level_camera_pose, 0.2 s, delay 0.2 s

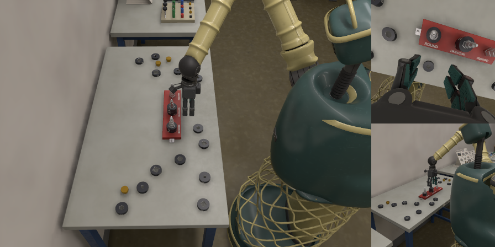R 19 998 923, -1 100 -1, 1 1 100, 66. Base. Camera 1153, 0 77 64, 100 -1 0
R505749481499600499501501600066 B500500500

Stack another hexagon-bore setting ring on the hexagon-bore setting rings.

R516761466500600499516501599066
